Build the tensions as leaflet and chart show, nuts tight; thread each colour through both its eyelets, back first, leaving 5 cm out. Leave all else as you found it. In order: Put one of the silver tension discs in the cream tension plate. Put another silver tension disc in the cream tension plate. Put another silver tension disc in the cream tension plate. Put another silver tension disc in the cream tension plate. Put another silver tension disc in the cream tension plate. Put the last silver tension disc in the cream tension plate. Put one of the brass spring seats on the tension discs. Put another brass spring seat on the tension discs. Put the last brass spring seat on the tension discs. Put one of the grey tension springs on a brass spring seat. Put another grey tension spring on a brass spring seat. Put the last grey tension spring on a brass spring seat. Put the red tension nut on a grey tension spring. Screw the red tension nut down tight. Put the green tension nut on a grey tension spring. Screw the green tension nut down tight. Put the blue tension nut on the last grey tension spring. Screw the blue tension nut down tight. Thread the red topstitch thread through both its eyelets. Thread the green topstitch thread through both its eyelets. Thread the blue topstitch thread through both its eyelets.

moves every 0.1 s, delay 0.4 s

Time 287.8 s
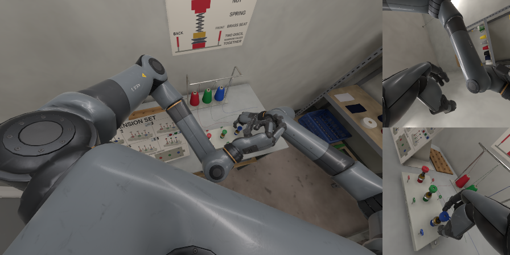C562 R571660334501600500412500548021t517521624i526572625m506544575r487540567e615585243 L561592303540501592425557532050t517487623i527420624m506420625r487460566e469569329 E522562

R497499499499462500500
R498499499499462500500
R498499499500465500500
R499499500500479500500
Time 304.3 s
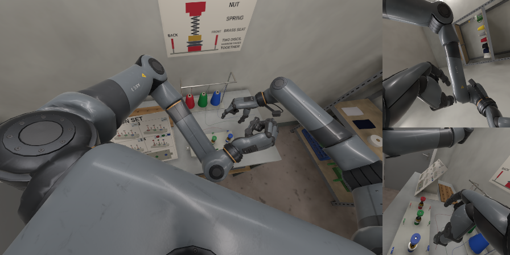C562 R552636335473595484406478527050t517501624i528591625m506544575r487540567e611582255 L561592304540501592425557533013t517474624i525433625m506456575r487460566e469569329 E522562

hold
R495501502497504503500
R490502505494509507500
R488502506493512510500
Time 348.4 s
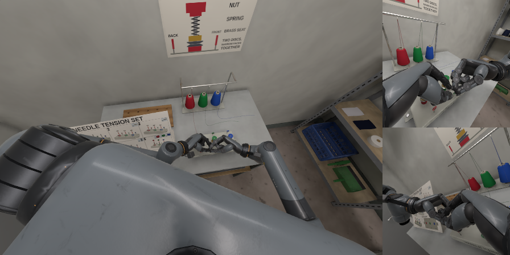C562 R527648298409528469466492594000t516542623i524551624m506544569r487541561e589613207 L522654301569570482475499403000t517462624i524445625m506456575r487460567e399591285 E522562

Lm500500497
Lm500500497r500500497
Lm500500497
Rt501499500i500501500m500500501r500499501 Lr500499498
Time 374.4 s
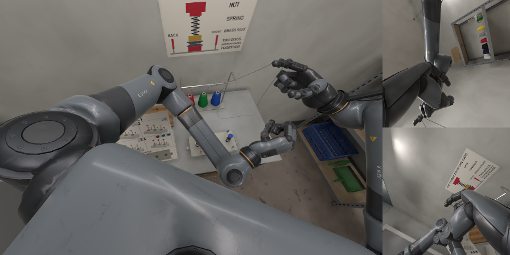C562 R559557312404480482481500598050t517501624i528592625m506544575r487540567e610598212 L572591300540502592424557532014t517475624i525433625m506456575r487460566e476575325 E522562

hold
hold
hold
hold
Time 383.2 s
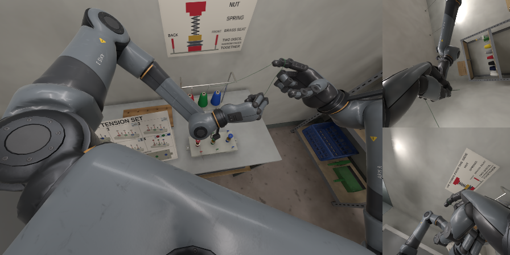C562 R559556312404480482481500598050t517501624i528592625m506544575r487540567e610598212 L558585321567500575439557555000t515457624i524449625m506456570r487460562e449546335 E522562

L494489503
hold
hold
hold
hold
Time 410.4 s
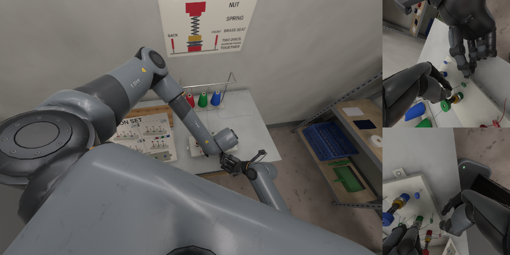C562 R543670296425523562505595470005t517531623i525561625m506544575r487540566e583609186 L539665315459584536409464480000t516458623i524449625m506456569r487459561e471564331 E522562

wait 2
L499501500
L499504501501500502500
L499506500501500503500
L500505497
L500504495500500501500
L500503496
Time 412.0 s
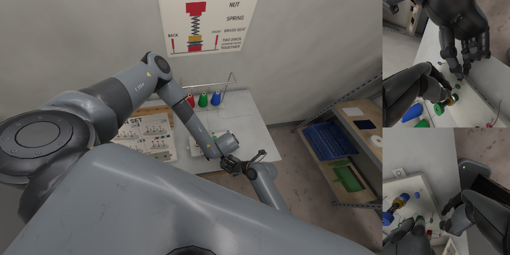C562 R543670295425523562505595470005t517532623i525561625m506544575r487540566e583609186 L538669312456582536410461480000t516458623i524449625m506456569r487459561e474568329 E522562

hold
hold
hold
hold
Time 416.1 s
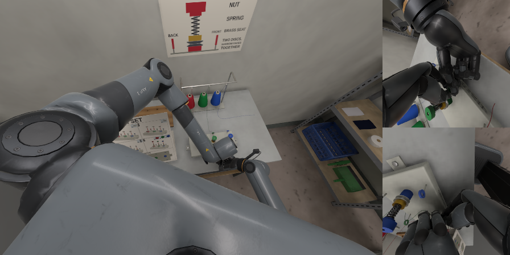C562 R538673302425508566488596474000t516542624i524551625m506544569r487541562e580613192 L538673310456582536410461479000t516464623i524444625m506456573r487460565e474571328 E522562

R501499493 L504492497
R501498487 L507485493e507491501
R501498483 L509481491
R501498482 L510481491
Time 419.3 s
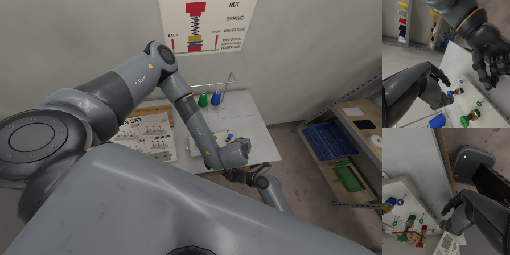C562 R547670287425508565490597476002t517533624i525559625m506544575r487540567e584604178 L552644303485582555401489489013t517474624i525433625m506456575r487460567e478559330 E522562

R523472526516496491500t500481500i502518500 L512472507512506486500
R520476528516496491500t500485500i501514500 L512473505512505485500e502494500
R518478531517497491500 L512474504512504486500
R515482533517498492500 L514474502513503486500
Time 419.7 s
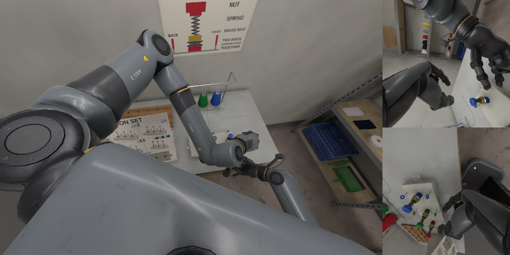C562 R557657295420506560504600495028t517516624i526577625m506544575r487540567e590602180 L558631307509573568401511500013t517474624i525432625m506456575r487460567e475554332 E522562

R512485533516498492500 L516474499514502486500
R509487535517498492500 L518473496514501486500e519502493
R505489535517498492500 L519473493514500487500e523501491
R503491534517498492500 L521472490514500487500e525502489
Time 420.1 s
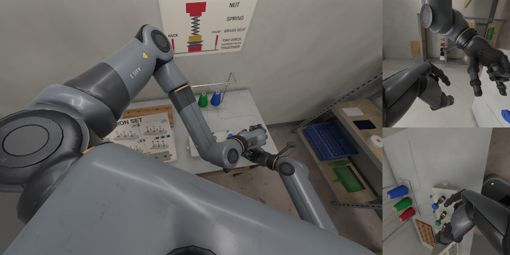C562 R565648308418502557516596521050t517501624i528591625m506544575r487540567e593604186 L565618309527555579406531511013t517474624i525432625m506456575r487460567e477552331 E522562

R501494533517498492500 L522472489515499487500e526504487
R500496532516498492500 L524471488515499487500e522510487
R499496532516497491500 L524471487514499488500e514521488
R497497531516496491500 L520477489511500490500e507522491
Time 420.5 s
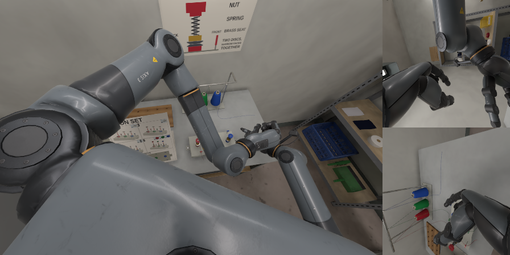C562 R568642324416498554527585545050t517500624i528591625m506544575r487540567e593608197 L574605306537531588414547520013t517474624i525432625m506456575r487460567e486553328 E522562

R496499529516496491500 L514483492508500493500e505516493
R495499527516496491500 L507490496505500496500e503508496
R495499525515496490500 L502497499
R495499523515495490500
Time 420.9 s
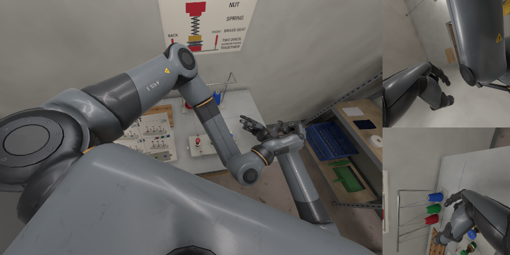C562 R567641338413496548533567566050t517500624i528591625m506544575r487540567e592611209 L584593301539506592422556529013t517474624i525432625m506456575r487460567e492560323 E522562

R494500521515495490500
R493500520515495489500
R493500519514494489500
R492500517514494489500
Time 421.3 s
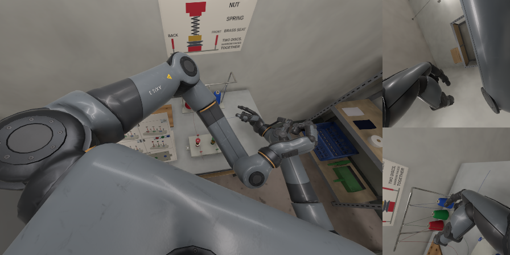C562 R565640348409498541536545582050t517500624i528591625m506544575r487540567e590613220 L586590300539501592424557532013t517474624i525432625m506456575r487460567e494562322 E522562

R491500516514494489500
R489500516513494489500
R488500515511494490500
R493501509507497494500
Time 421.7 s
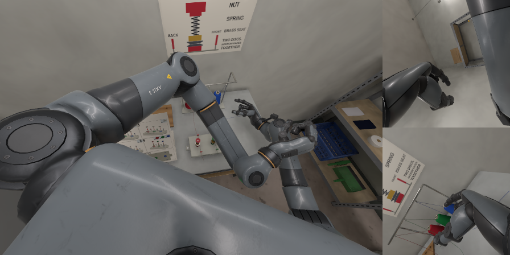C562 R562641356406505533534520592050t517500624i528591625m506544575r487540567e585614232 L586590300539501592424557532013t517474624i525432625m506456575r487460567e493562322 E522562

hold
R500500499500500499500
hold
hold
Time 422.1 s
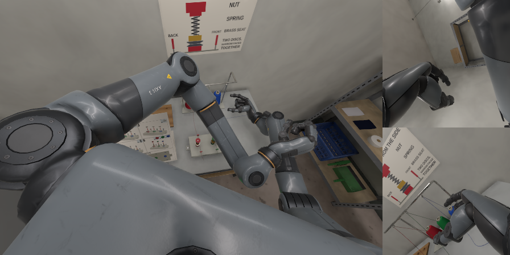C562 R558641362405512528528501596050t517500624i528591625m506544575r487540567e581613241 L586590300539501592424557532013t517474624i525432625m506456575r487460567e494562321 E522562

R492501508
R483502515
R478502516
R479504512e497497511
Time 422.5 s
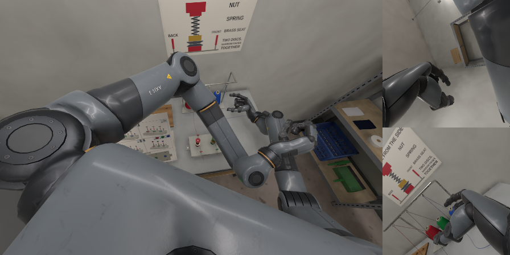C562 R558641362405513528528500596050t517500624i528591625m506544575r487540567e581613241 L586590300539501592424557532013t517474624i525432625m506456575r487460567e493562322 E522562

R477503509e500496509
R477502504e497499504
R480499492e498505489
R484496479500500500500e502510474
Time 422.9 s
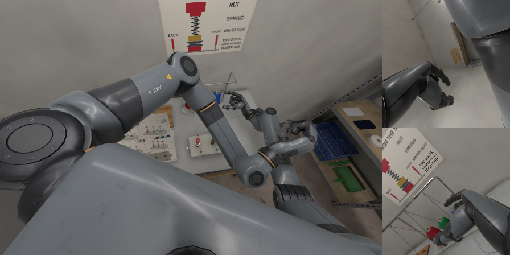C562 R549642368405513527528501596050t517501624i528591625m506544575r487540567e579612247 L586590300539501592424557532013t517474624i525432625m506456575r487460567e494562321 E522562

R490489473500498502500e502510469
R496482472501496504500
R506474475501493506500
R514467478501490509500
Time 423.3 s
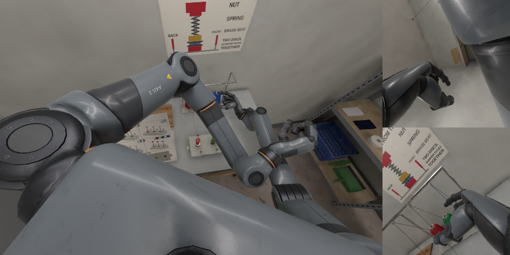C562 R541642365405513528528500596050t517501624i528591625m506544575r487540567e578614242 L586590300539501592424557532013t517474624i525432625m506456575r487460567e493562321 E522562

R519463479501489511500
R521460478502488512500
R520458478502487513500
R519458477502487512500
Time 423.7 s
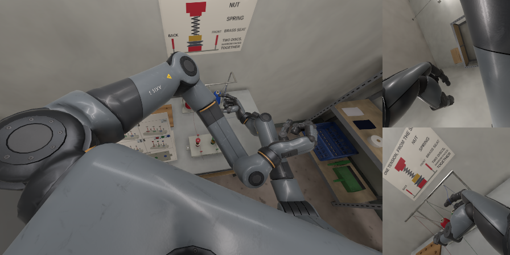C562 R542631354402505519519502598050t517501624i528591625m506544575r487540567e582615233 L586590300539501592424557532013t517474624i525432625m506456575r487460567e494562322 E522562

R519457477501489510500
R519457477501492508500
R518456477501495505500e517493485
R518455476e519491480
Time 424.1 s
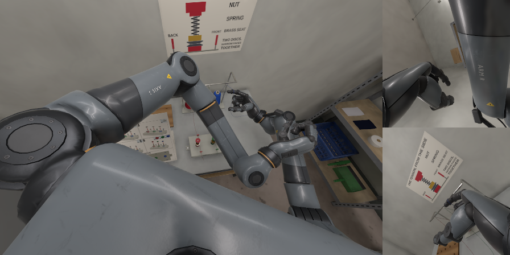C562 R550613344401488501501501600050t517501624i528591625m506544575r487540567e587614230 L586590300539501592424557532013t517474624i525432625m506456575r487460567e493562322 E522562

R517455476e517491479
R516455476e515490480
R515456476e515490481
R515457477e514489483
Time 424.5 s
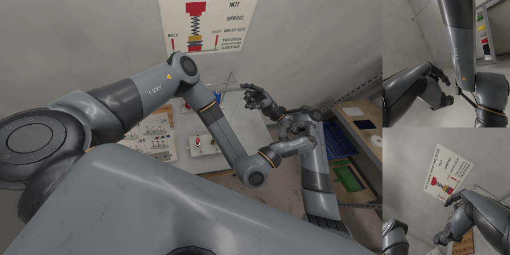C562 R558594333402481494494500600050t517501624i528591625m506544575r487540567e595611223 L586590300539501592424557532013t517474624i525432625m506456575r487460567e493562321 E522562

R515458478
R514461479
R512466482
R510472485
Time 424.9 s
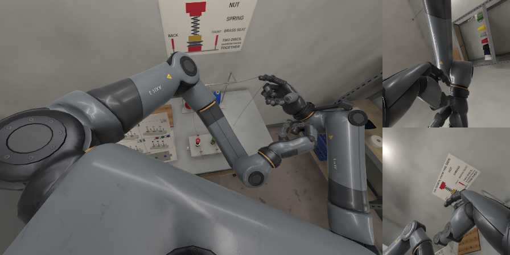C562 R565575323402481494494500600050t517501624i528591625m506544575r487540567e601606215 L586590300539501592424557532013t517474624i525432625m506456575r487460567e493562322 E522562

R506481490
R504487493
R503491496
R502495498
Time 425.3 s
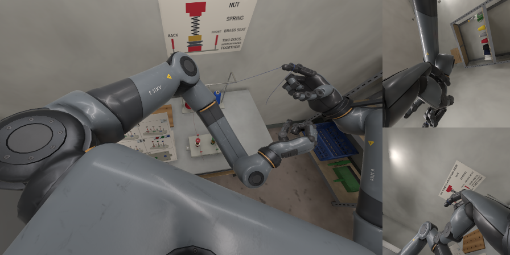C562 R570560315402481494493500600050t517501624i528591625m506544575r487540567e605602210 L586590300539501592424557532013t517474624i525432625m506456575r487460567e493562322 E522562

hold
hold
hold
hold
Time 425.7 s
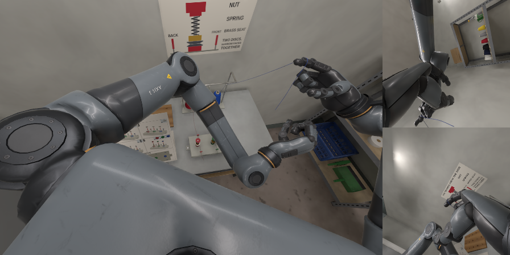C562 R572556312402480493493500600050t517501624i528591625m506544575r487540567e606601209 L586590300539501592424557532013t517474624i525432625m506456575r487460567e493562322 E522562

hold
hold
hold
hold
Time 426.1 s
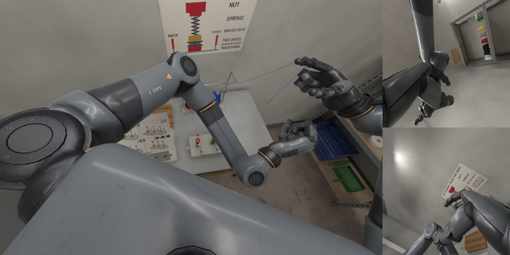C562 R572555312402480493493500600050t517501624i528591625m506544575r487540567e606601209 L586590300539501592424557532013t517474624i525432625m506456575r487460567e493562322 E522562

hold
hold
hold
hold
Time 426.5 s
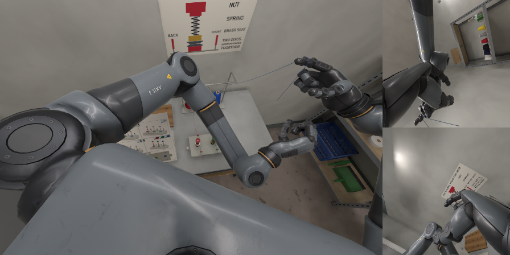C562 R572555312402480493493500600050t517501624i528591625m506544575r487540567e606601209 L586590300539501592424557532013t517474624i525432625m506456575r487460567e493562322 E522562

hold
hold
hold
hold
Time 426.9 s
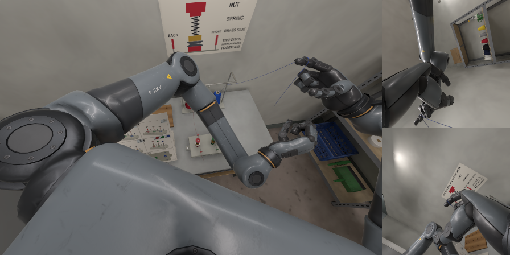C562 R572555312402480493493500600050t517501624i528591625m506544575r487540567e606601209 L586590300539501592424557532013t517474624i525432625m506456575r487460567e493562322 E522562

hold
hold
hold
hold
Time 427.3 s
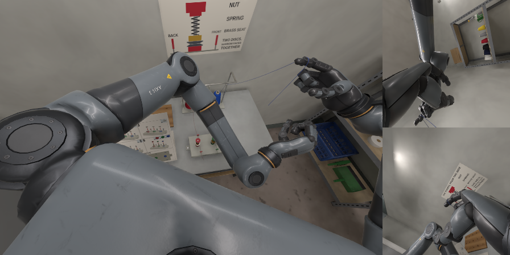C562 R572555312402480493493500600050t517501624i528591625m506544575r487540567e606601209 L586590300539501592424557532013t517474624i525432625m506456575r487460567e493562322 E522562

hold
hold
hold
hold
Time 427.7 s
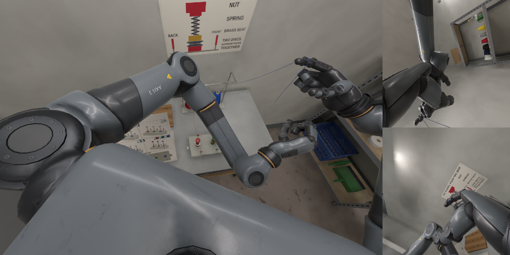C562 R572555312402480493493500600050t517501624i528591625m506544575r487540567e606601209 L586590300539501592424557532013t517474624i525432625m506456575r487460567e493562322 E522562

hold
hold
hold
hold
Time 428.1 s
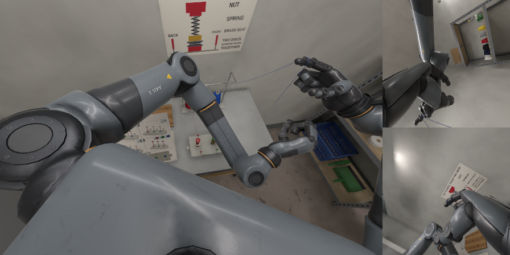C562 R572555312402480493493500600050t517501624i528591625m506544575r487540567e606601209 L586590300539501592424557532013t517474624i525432625m506456575r487460567e493562322 E522562

hold
hold
hold
hold
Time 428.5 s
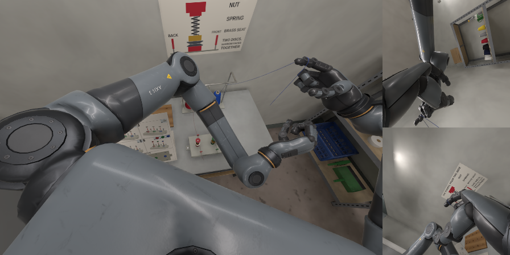C562 R572555312402480493493500600050t517501624i528591625m506544575r487540567e606601209 L586590300539501592424557532013t517474624i525432625m506456575r487460567e493562322 E522562

hold
hold
hold
hold
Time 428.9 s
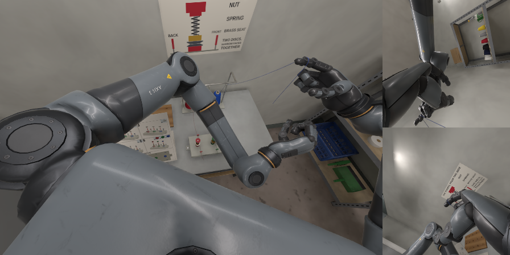C562 R572555312402480493493500600050t517501624i528591625m506544575r487540567e606601209 L586590300539501592424557532013t517474624i525432625m506456575r487460567e493562322 E522562

hold
hold
hold
hold
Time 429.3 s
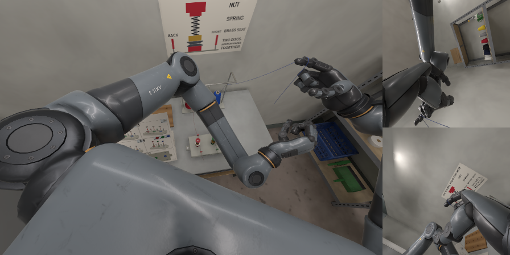C562 R572555312402480493493500600050t517501624i528591625m506544575r487540567e606601209 L586590300539501592424557532013t517474624i525432625m506456575r487460567e493562322 E522562

hold
hold
hold
hold
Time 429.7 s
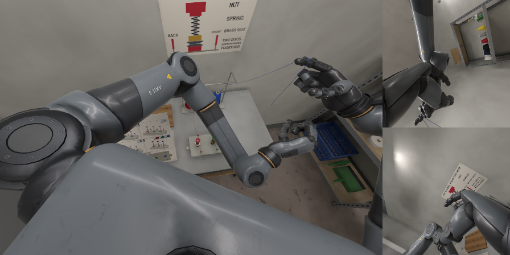C562 R572555312402480493493500600050t517501624i528591625m506544575r487540567e606601209 L586590300539501592424557532013t517474624i525432625m506456575r487460567e493562322 E522562

hold
hold
hold
hold
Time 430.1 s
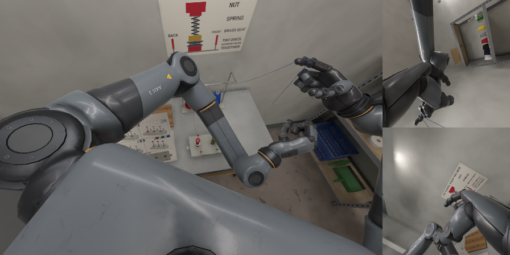C562 R572555312402480493493500600050t517501624i528591625m506544575r487540567e606601209 L586590300539501592424557532013t517474624i525432625m506456575r487460567e493562322 E522562

hold
hold
hold
hold
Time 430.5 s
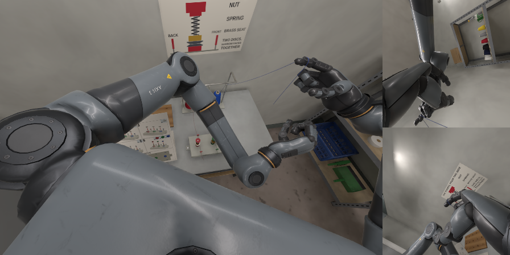C562 R572555312402480493493500600050t517501624i528591625m506544575r487540567e606601209 L586590300539501592424557532013t517474624i525432625m506456575r487460567e493562322 E522562

hold
hold
hold
hold
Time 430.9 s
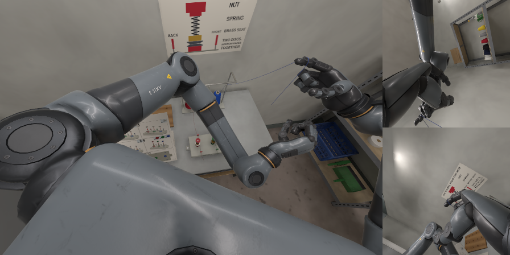C562 R572555312402480493493500600050t517501624i528591625m506544575r487540567e606601209 L586590300539501592424557532013t517474624i525432625m506456575r487460567e493562322 E522562

hold
hold
hold
hold
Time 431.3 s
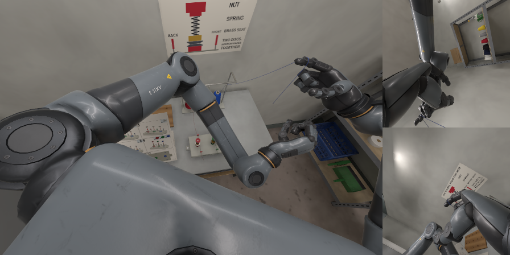C562 R572555312402480493493500600050t517501624i528591625m506544575r487540567e606601209 L586590300539501592424557532013t517474624i525432625m506456575r487460567e493562322 E522562

hold
hold
hold
hold
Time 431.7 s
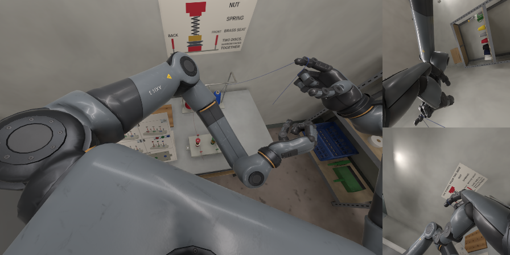C562 R572555312402480493493500600050t517501624i528591625m506544575r487540567e606601209 L586590300539501592424557532013t517474624i525432625m506456575r487460567e493562322 E522562

hold
hold
hold
hold
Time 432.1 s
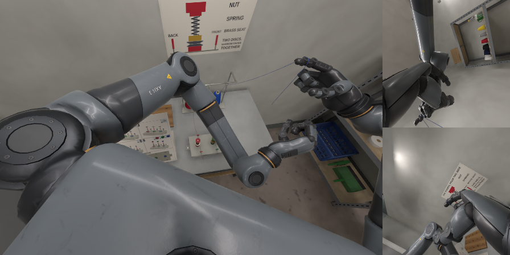C562 R572555312402480493493500600050t517501624i528591625m506544575r487540567e606601209 L586590300539501592424557532013t517474624i525432625m506456575r487460567e493562322 E522562

hold
hold
hold
hold
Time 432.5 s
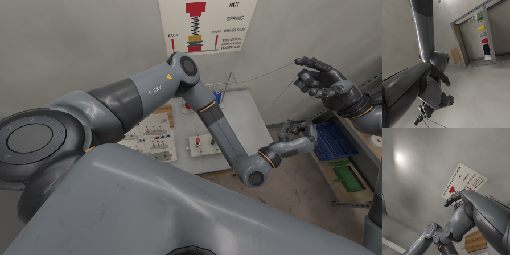C562 R572555312402480493493500600050t517501624i528591625m506544575r487540567e606601209 L586590300539501592424557532013t517474624i525432625m506456575r487460567e493562322 E522562

hold
hold
hold
hold
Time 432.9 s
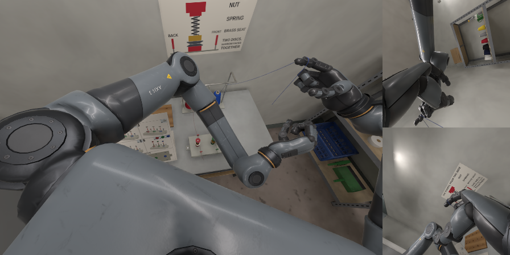C562 R572555312402480493493500600050t517501624i528591625m506544575r487540567e606601209 L586590300539501592424557532013t517474624i525432625m506456575r487460567e493562322 E522562

hold
hold
hold
hold
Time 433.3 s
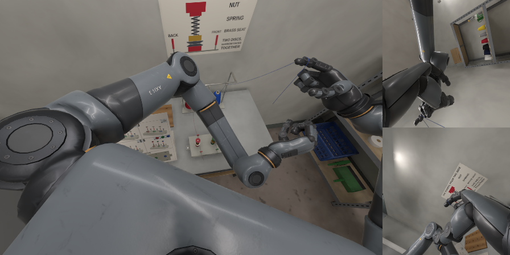C562 R572555312402480493493500600050t517501624i528591625m506544575r487540567e606601209 L586590300539501592424557532013t517474624i525432625m506456575r487460567e493562322 E522562

hold
hold
hold
hold
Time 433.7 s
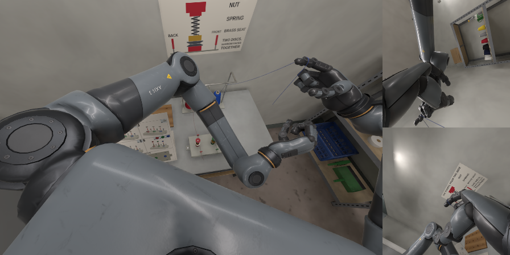C562 R572555312402480493493500600050t517501624i528591625m506544575r487540567e606601209 L586590300539501592424557532013t517474624i525432625m506456575r487460567e493562322 E522562

hold
hold
hold
hold
hold
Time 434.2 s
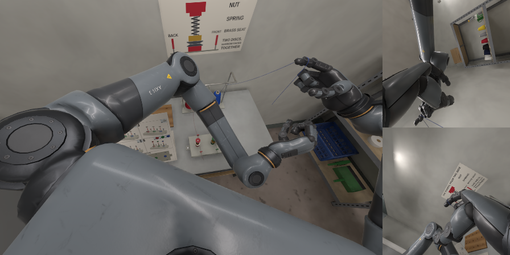C562 R572555312402480493493500600050t517501624i528591625m506544575r487540567e606601209 L586590300539501592424557532013t517474624i525432625m506456575r487460567e493562322 E522562

hold
hold
hold
L490497505499504498500e485501509
L480494510497508495500e469499518
